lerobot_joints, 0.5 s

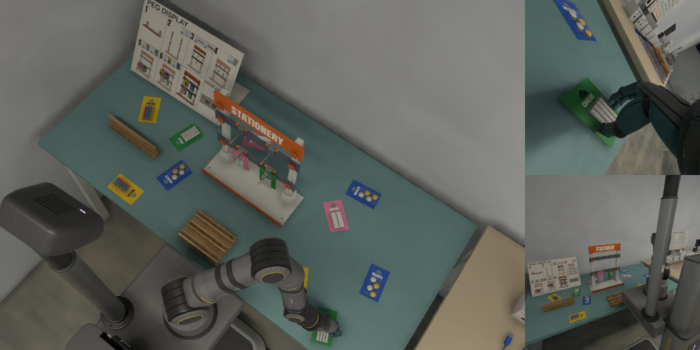R joints 36 46 -15 126 17 -25 5, 279 -327 779, -8 -3 -100, 39 -92 0, 35, tips 13 16 105, 20 63 105, 6 63 105. Torso joints 587. Base. Camera -96 -290 2453, 37 23 -90, 59 -80 4
{"j1.pos": 36.1, "j2.pos": 46.5, "j3.pos": -14.8, "j4.pos": 126.0, "j5.pos": 16.6, "j6.pos": -25.5, "j7.pos": 5.1, "grip.pos": 43, "thumb_x.pos": 12.6, "thumb_y.pos": 15.7, "thumb_z.pos": 104.5, "index_x.pos": 19.9, "index_y.pos": 63.4, "index_z.pos": 105.3, "middle_x.pos": 5.6, "middle_y.pos": 63.4, "middle_z.pos": 105.0, "t1.pos": 586.6, "forward.pos": 0.0, "left.pos": 0.0, "turn_left.pos": 0.0}

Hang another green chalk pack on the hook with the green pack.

{"j1.pos": 17.5, "j2.pos": 35.2, "j3.pos": -16.1, "j4.pos": 135.3, "j5.pos": 47.0, "j6.pos": -35.1, "j7.pos": 8.2, "grip.pos": 25, "thumb_x.pos": 13.5, "thumb_y.pos": 28.2, "thumb_z.pos": 101.7, "index_x.pos": 19.2, "index_y.pos": 55.7, "index_z.pos": 104.5, "middle_x.pos": 5.5, "middle_y.pos": 55.6, "middle_z.pos": 103.4, "t1.pos": 586.6, "forward.pos": -0.1, "left.pos": 0.1, "turn_left.pos": 0.0}
